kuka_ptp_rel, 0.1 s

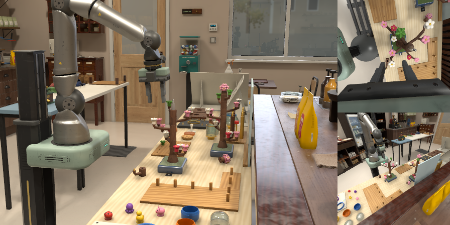R joints -21 -6 -21 123 3 57 94, 396 4 285, 8 7 -99, 99 -10 8, 44. Torso joints 491. Camera 740 -1422 526, -20 96 -19, 98 20 0

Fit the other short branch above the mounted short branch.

PTP_REL {A1 1.79, A2 1.52, A3 -3.56, A4 1.69, A5 5.79, A6 -1.14, A7 -7.67}
